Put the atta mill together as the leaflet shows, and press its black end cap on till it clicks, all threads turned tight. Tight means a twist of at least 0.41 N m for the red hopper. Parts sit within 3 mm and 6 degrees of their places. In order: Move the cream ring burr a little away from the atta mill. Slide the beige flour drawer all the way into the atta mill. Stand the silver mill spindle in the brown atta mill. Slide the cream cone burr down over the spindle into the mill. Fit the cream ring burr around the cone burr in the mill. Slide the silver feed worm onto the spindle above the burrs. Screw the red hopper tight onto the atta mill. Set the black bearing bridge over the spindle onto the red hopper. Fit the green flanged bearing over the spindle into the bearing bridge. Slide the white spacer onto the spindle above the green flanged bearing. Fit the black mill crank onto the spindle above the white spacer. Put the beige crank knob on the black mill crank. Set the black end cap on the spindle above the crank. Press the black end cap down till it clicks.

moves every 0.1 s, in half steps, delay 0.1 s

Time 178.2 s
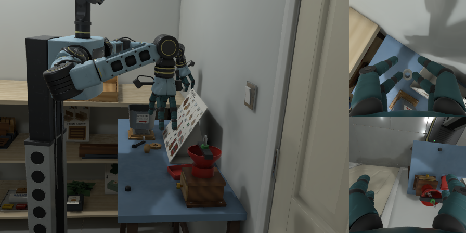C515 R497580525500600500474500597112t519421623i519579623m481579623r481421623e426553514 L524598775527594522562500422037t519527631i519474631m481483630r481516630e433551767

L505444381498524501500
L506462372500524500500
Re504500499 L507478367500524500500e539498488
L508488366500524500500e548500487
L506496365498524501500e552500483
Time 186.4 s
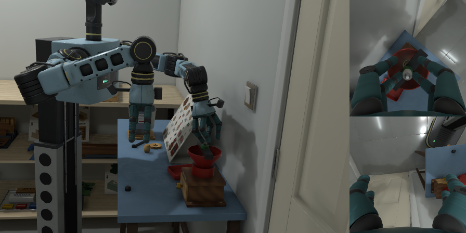C515 R484580496500600500496500600112t519421623i519579623m481579623r481421623e412553501 L539607568527594479433502426037t519527631i519474631m481483630r481516630e506557655

hold
L498502504
hold
hold
hold
Rt500501501i500499501m500499501r500501501
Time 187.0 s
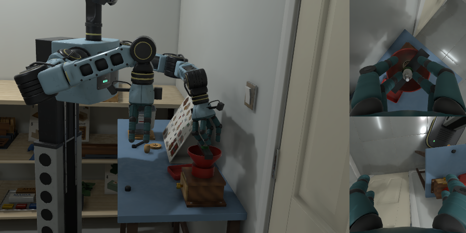C515 R484580496500600500496500600112t519421623i519579623m481579623r481421623e412553501 L539608568527594479433502426037t519527631i519474631m481483630r481516630e506557655

Rt500504503i500496503m500496503r500504503
Rt500508505i500492505m500492505r500509505
Rt500511506i500489507m500489507r500511506
Rt500509505i500490506m500490506r500510505
Rm500494504
Rr500503502
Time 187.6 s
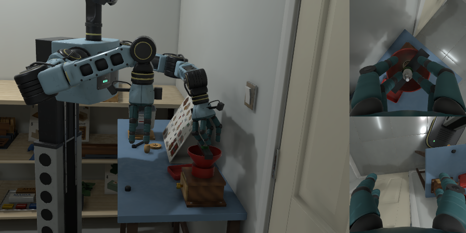C515 R484580496500600500496500600112t519433631i519567631m481567630r481433630e412553501 L539608568527594479433502426037t519527631i519474631m481483630r481516630e506557655

hold
hold
R500514530500478500500t500512500i500488500m500488500r500513500 Lm500504499r500496499
R502530559500456500500 L497496502m500501500r500501500
R501546587500434500500t500511500i500489500m500489500r500511500 L497480502t500502500i500498500m500498500r500502500
R502552602500424500500t500511499i500490499m500490499r500511499 L496462508500498500500t500499500i500501500
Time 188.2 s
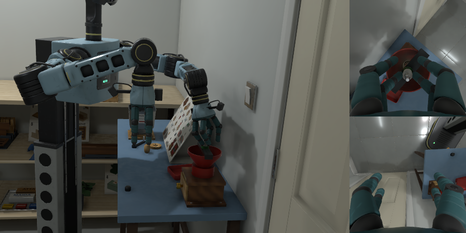C515 R484584502500600500480500598095t519445631i519556632m481556631r481444631e411554501 L539608568527594479433502426037t519527631i519474631m481482631r481518630e506557655

R502556609502418499500t500512497i500490499m500489499r500511498 L494450535502494503500t500499500i500501500
R503558610502414499500t500512492i500489496m500489496r500512494 L489450568504488505500t500499500
R505560612502414499500t500518483i500488488m500487488r500514486 L485458602505484506500m500494500r500507500
R505558612500414500500t500515484i500483482m500483482r500516483 L480468623505482506500m500493500
R503560613500414500500t500511488i500486485m500486485r500513486 L477476633506482508500i500499500
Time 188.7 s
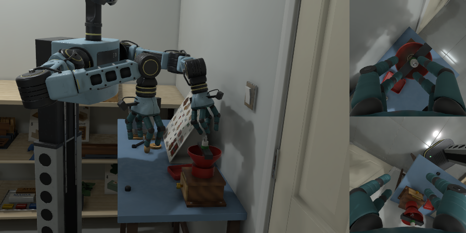C515 R485597525500600500426500567056t518467619i519539625m481539625r481463623e415558502 L537599580526595482439502421036t519527631i519474631m481478631r481521630e511553668

R503560610502414499500t500503496i500490489m500490489r500509490 L476478634507482510500r500504500
R503560610503416500500t500502497i500496495m500496495r500503496 L476480634506482511500r500502501
R505558609503416500500i500498497m500498497r500502497 L476480634506480511500e499506604
R503558610500416500500t500500499i500499500m500499500r500501500 L477482635507480510500
R503558610502416499500t500503499i500495498m500495498r500505498 L477482635507480510500
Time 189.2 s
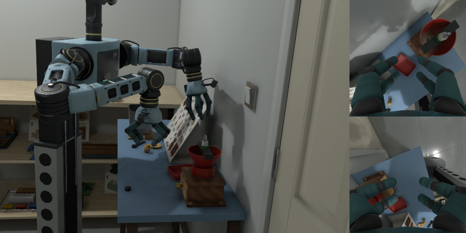C515 R486610549500600500400500508036t519474610i519527611m481527611r481474611e427569505 L531594609522597488450501413037t519527631i519473631m481474631r481526631e512553693

R503558610502416499500t500501500i500499499m500499499r500501500 L477482635506482511500
R502558609502416499500t500502499i500497499m500497499r500503499 L477482635506482511500
R502560609500414500500t500499500i500501500m500501500r500499500 L476482634506482511500
R502560609502414499500 L476482634506480511500
R504560608502416499500r500498500 L476482634504480509500
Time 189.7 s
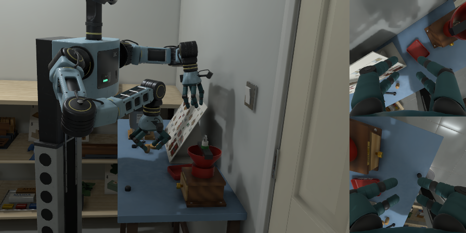C515 R487624573499600500416499446032t518476609i519524610m481524610r481476610e442580515 L527590638517598494462501407037t519527631i519473631m481474631r481527631e504553717

R504558608502416499500i500501499 L476480634504480509500
R504558608500416497500 L476480634504482509500
R504558608500416497500 L476480634504482512500
R504558605502418499500 L476482634504482512500
R503556600502420499500 L475482632503480510500
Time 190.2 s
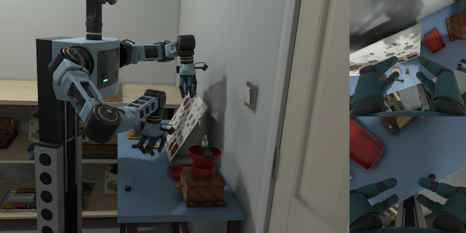C515 R488637597499600499466499406034t518475610i519525609m481525610r481474610e456587531 L521586667511599497476500403037t519527631i519473631m481474631r481526631e485550739

R502548586502432499500 L475482632503480510500
R501536567502446499500 L473480631503480510500
R499522538502468499500 L475480629503482510500e397490540
R499510516 L477480623502482509500e407494530
L480482606502484509500e423498521
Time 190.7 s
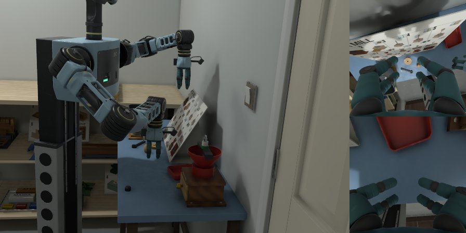C515 R488646613500600499509499400034t518475610i519525609m481525610r481474610e462590542 L516582696504600499490500401037t519527631i519473631m481474631r481526631e461547750

R499500498502500499500 L483486583500488507500e444500512
L487492552
L494496525501496502500
hold
hold
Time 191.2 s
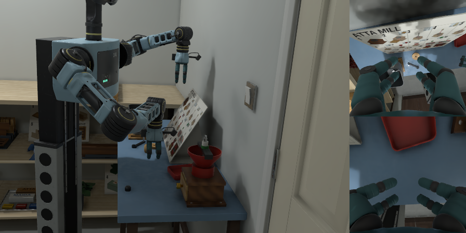C515 R488646613500600500509500400034t518475610i519525609m481525610r481474610e462590541 L514580710500600499497499400037t519527631i519473631m481474631r481526631e453547752

R499498498
hold
hold
R499498498 L498498497
R499498496 L495498494
hold
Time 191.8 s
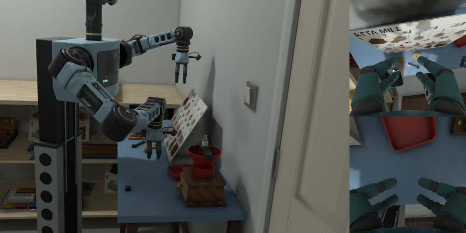C515 R489646613500600500509500400034t518475610i519525609m481525610r481474610e462589541 L514580710500600500497500400037t519527631i519473631m481474631r481526631e454547752

hold
hold
hold
B499501502
B496506512
B491514528
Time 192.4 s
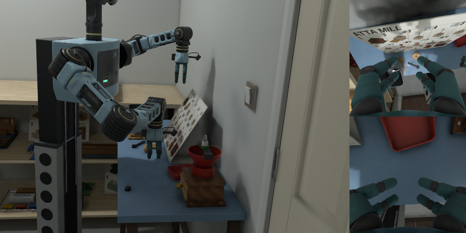C515 R489646614500600500511500401034t518475610i519525609m481525610r481474610e463589543 L512580711500600500498500400037t519527631i519473631m481474631r481526631e452547753

R496498505500500500500 B485522544
B480528556
B476532565
B475533569
B475533568
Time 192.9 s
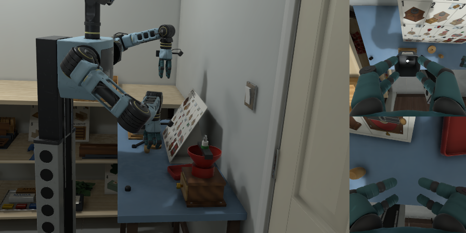C515 R483646649500600500531500405034t518475610i519525609m481525610r481474610e473589573 L485580749500600499519499402037t519527631i519473631m481474631r481526631e417547776

B477531564
B480527555
B485520543
B491513528
hold
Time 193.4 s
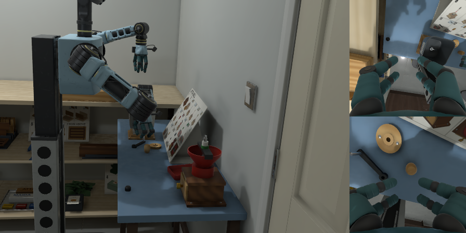C515 R472646676500600500548500412034t518475610i519525609m481525610r481474610e476589599 L455580775501600499537499407037t519527631i519473631m481474631r481526631e385547789

L504498492
hold
hold
hold
hold
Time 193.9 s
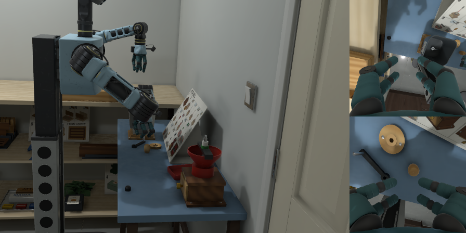C515 R472646676500600500548500412034t518475610i519525609m481525610r481474610e477589600 L456580774500600500537500407037t519527631i519473631m481474631r481526631e384547789

hold
hold
hold
R489512518500478500500
R475524544500456500500
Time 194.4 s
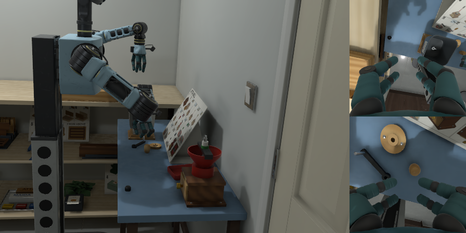C515 R472647677500600500551500414034t518475610i519525609m481525610r481474610e477589601 L456580774500600500537500407037t519527631i519473631m481474631r481526631e384547789

R465536567500436500500
R464540575502430499500
R468538567502434499500
R474530552503446500500
R483518530503466500500
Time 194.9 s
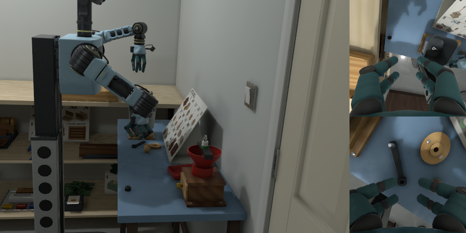C515 R465655691500600499585500447034t518475610i519525609m481525610r481474610e476590616 L456580775500600500537500407037t519527631i519473631m481474631r481526631e384547789

hold
L498498497
hold
hold
R498514501
R498530501
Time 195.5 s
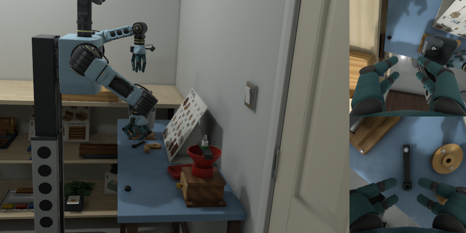C515 R464656693500600500588500453034t518475610i519525609m481525610r481474610e475590618 L456580775500600500537500407037t519527631i519473631m481474631r481526631e384547789

R498542501
R499544498502498499500
R499536498
R496526498
R498516497
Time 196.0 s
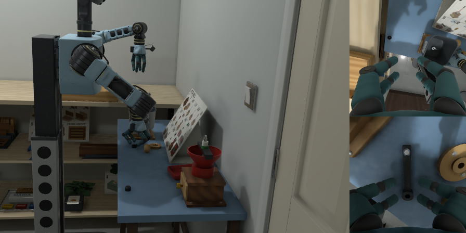C515 R464665694500600500589500454034t518475610i519525609m481525610r481474610e473592619 L456580775500600500537500407037t519527631i519473631m481474631r481526631e384547789

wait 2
R499500498m500501500
hold
Rt500504499i500495499m500496499r500504499
hold
Rt500504500i500495500r500504500
Rt500505500i500495500m500495500r500505500
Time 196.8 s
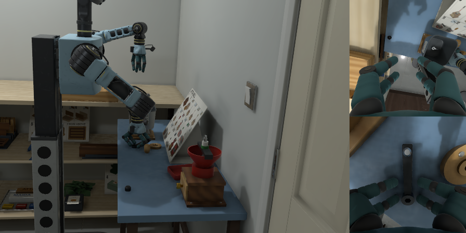C515 R464666694500600501589500454027t518478609i519521609m481522609r481477609e473593619 L456580775500600500537500407037t519527631i519473631m481474631r481526631e384547789

Rt500505500i500495500m500495500r500505500
Rt500505500i500495500m500495500r500505500
Rt500505500i500495500m500500499r500500499
Rt500505500i500495500m500501499r500500499
Rt500505500i500495500
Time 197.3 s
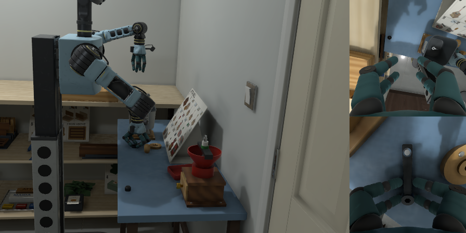C515 R464666694500600501589500454013t518486609i519515609m481519609r481480610e473593619 L456580775500600500537500407037t519527631i519473631m481474631r481526631e384547789

Rt500500499i500500499m500499499r500502499
R499500498t500502498i500496497m500494497r500505497
Rt500504496i500493494m500490495r500509495
R499500498t500506495i500491493m500489494r500510494
R499500498i500492495
Rt500503498i500495497m500494497r500506497
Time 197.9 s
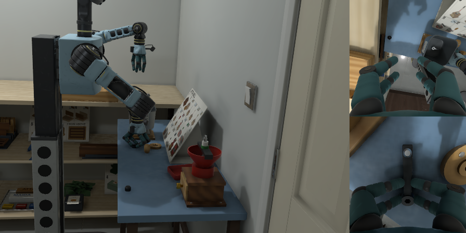C515 R464666694500600501589500454008t518488607i519512607m481517608r481482608e473593619 L456580775500600500537500407037t519527631i519473631m481474631r481526631e384547789

R499502498t500503499
hold
hold
Rt500504498i500494497m500493496r500507496
Rt500504497i500493496m500492495r500508495
Rt500505497i500492495m500491495r500509495
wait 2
R499484498
R500468493
R507448472t500504498i500494496m500493496r500508496
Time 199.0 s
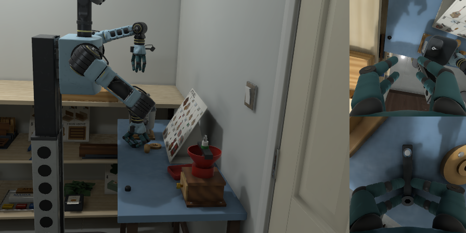C515 R464664693500600501589500454008t518488608i519512608m481517608r481482608e473592619 L456580775500600500537500407037t519527631i519473631m481474631r481526631e384547789

R513438445t500503498i500495497m500494497r500506497
R522438416i500494497m500493496r500507496
R527440397t500504497i500493495m500492495r500509495
R531442386t500505497i500492495m500491495
R531444381498502501500
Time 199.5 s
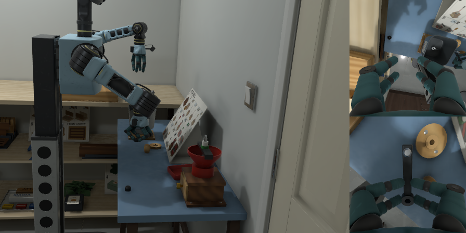C515 R469651676500600502589500454009t519488608i519512608m481518608r481482609e479585601 L456580775500600500537500407037t519527631i519473631m481474631r481526631e384547789

R531446381497510500500
R530448384497524500500
R531450386497546500500
R534452389498568501500
R535452391498580501500
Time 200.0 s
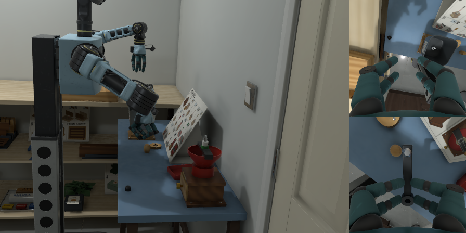C515 R477640652501600501575500434008t519488608i519512608m481517608r481482609e476576575 L456580775500600500537500407037t519527631i519473631m481474631r481526631e384547789

R536454392498586501500
R542454393497588500500
R546454395497588500500
R550454397498588501500
R552454400498588501500
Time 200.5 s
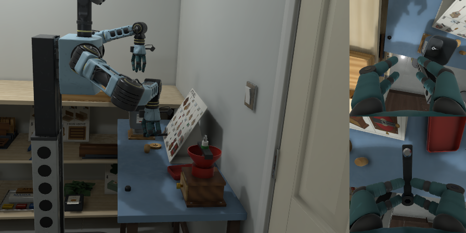C515 R486629629501600500519500402008t519488608i519512608m481517608r481482609e464568556 L456580775500600500537500407037t519527631i519473631m481474631r481526631e384547789

R556454402497588500500
R557456404497586500500
R562456406499586498500
R564456409499586498500
R568456411499586498500
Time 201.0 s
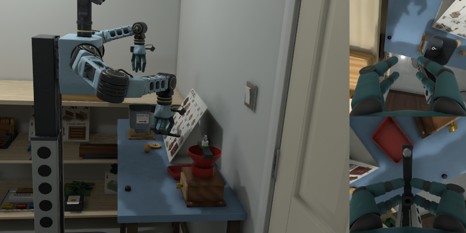C515 R500620608501600500454500411008t519488608i519512608m481517608r481482609e454560547 L456580775500600500537500407037t519527631i519473631m481474631r481526631e384547789

R569458412498586501500
R570458414498586501500
R572458413497586500500
R570458414497586500500
R572458413497582500500
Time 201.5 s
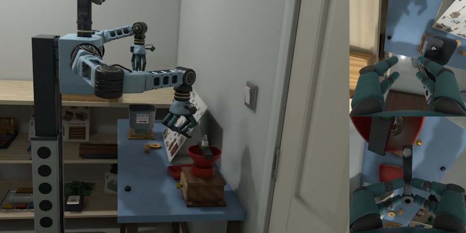C515 R516610589499600499409499459008t519488608i519512608m481517608r481482609e453557547 L456580775500600500537500407037t519527631i519473631m481474631r481526631e384547789

R574458412499560498500
R577458409499534498500
R577460409
R573468414
R553494437
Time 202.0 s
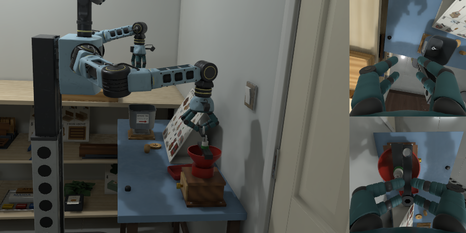C515 R533602569498600500401498486008t519488608i519512608m481517608r481482609e460557551 L456580774500600500537500407037t519527631i519473631m481474631r481526631e384547789

R531520461
R512526483496498498500
hold
Rt500504498i500494496m500493496r500508496
Rt500503499i500495497m500494497r500506497
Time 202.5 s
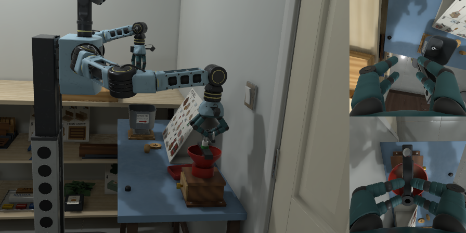C515 R537605564499600499401499486008t519488608i519512608m481517608r481482609e463557553 L456580774500600500537500407037t519527631i519473631m481474631r481526631e384547789

hold
hold
Rm500494496r500507496
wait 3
R495502506498500497500
R492506513496500495500
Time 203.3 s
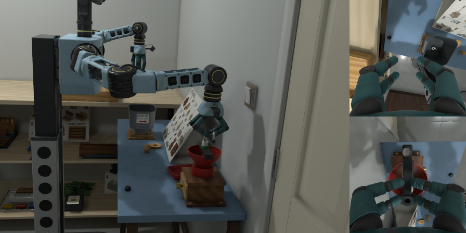C515 R537605564499600498401499485009t519487609i519512608m481518608r481482609e463558553 L456580774500600500537500407037t519527631i519473631m481474631r481526631e384547789

R491510512
R494514505
R497518502
R498522501
R498520501
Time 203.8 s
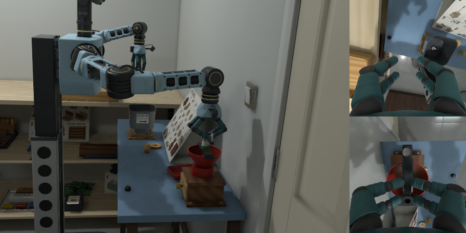C515 R537608566501600497401501485009t519487609i519512608m481518608r481482609e461559552 L456580774500600500537500407037t519527631i519473631m481474631r481526631e384547789

R497516500
R497514500
R497512500
hold
hold
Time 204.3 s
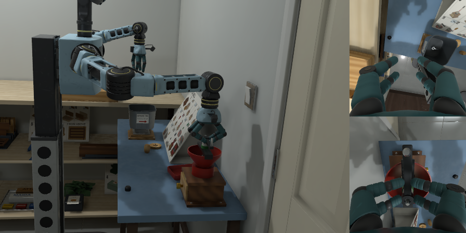C515 R537612566501600497401501485009t519487609i519512608m481518608r481482609e461559552 L456580774500600500537500407037t519527631i519473631m481474631r481526631e384547789

hold
hold
Rt500502501i500497500m500496500r500505500
Rt500491513i500508513m500506512r500495512
Rt500472522i500529523m500526523r500474522
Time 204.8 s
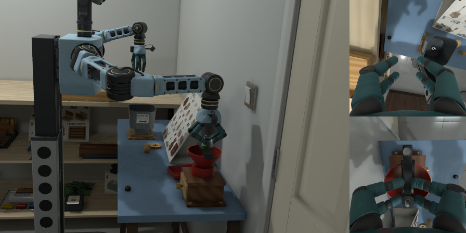C515 R537612566501600497401501485012t519486613i519514612m481519612r481481612e461559552 L456580774500600500537500407037t519527631i519473631m481474631r481526631e384547789

R497502500t500453519i500544521m500540521r500460520
Rt500458508i500541511m500537511r500463511
Rt500475500m500523502
Rt500490498i500513499m500511499r500490500
Ri500509499m500508499r500493499
